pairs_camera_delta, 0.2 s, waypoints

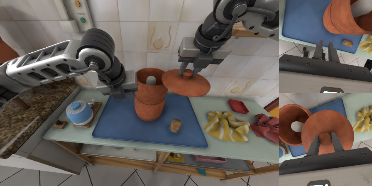R 178 -77 344, 8 40 91, 98 12 -14, 35. L -47 16 364, 17 47 87, 98 -12 -12, 17. Base. Camera 1346, 0 -74 -67

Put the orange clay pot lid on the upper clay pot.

R: position x=-42 y=-22 z=+21 rotation rx=+0.3 ry=-0.1 rz=+0.0 grip=-35 | L: position x=+0 y=+0 z=+0 | base forward=+0 left=+0 turn_left=+0.0
